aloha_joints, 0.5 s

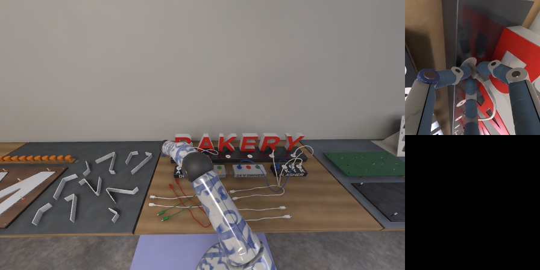R joints -32 57 2 62 -47 47 86, 708 267 64, 57 -24 -79, 71 -34 62, 14, tips 0 -11 143, 16 7 145, -15 6 145. Torso joints 521. Base. Camera 28 149 715, 82 -2 -58, -2 -100 0
[-0.553, 0.991, 0.041, 1.090, -0.821, 0.826, 1.509, 0.10, 0.000, -0.011, 0.143, 0.016, 0.007, 0.145, -0.015, 0.006, 0.145, 0.521, 0.000, 0.000, 0.000]

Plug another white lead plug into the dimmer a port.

[-0.567, 0.945, 0.042, 1.126, -0.816, 0.841, 1.513, 0.17, 0.000, -0.020, 0.146, 0.018, 0.010, 0.146, -0.017, 0.010, 0.147, 0.521, 0.000, 0.000, 0.000]
